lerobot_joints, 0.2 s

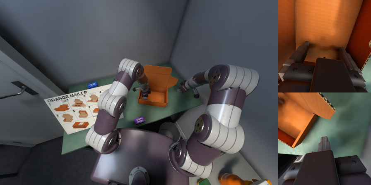R joints 10 25 22 93 30 30 -83, 521 -217 912, 28 20 -94, 73 -68 7, 0. L joints -14 49 10 93 23 28 -94, 480 38 797, 1 -19 -98, -100 -3 0, 93. Torso joints 654. Base. Head 12 54. Camera 10 13 1520, 57 12 -81, 20 -98 0
{"right_j1.pos": 10.3, "right_j2.pos": 24.5, "right_j3.pos": 22.1, "right_j4.pos": 93.1, "right_j5.pos": 30.5, "right_j6.pos": 29.6, "right_j7.pos": -83.3, "right_grip.pos": 0, "left_j1.pos": -14.5, "left_j2.pos": 48.6, "left_j3.pos": 9.7, "left_j4.pos": 92.9, "left_j5.pos": 22.7, "left_j6.pos": 27.6, "left_j7.pos": -94.0, "left_grip.pos": 99, "t1.pos": 654.2, "forward.pos": 0.0, "left.pos": 0.0, "turn_left.pos": 0.0, "pan.pos": 11.6, "tilt.pos": 54.4}

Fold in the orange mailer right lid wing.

{"right_j1.pos": 12.9, "right_j2.pos": 29.6, "right_j3.pos": 20.0, "right_j4.pos": 85.5, "right_j5.pos": 29.9, "right_j6.pos": 37.8, "right_j7.pos": -92.7, "right_grip.pos": 0, "left_j1.pos": -14.5, "left_j2.pos": 49.8, "left_j3.pos": 10.6, "left_j4.pos": 92.4, "left_j5.pos": 24.8, "left_j6.pos": 26.0, "left_j7.pos": -96.6, "left_grip.pos": 100, "t1.pos": 653.1, "forward.pos": 0.0, "left.pos": 0.0, "turn_left.pos": 0.0, "pan.pos": 11.5, "tilt.pos": 54.4}
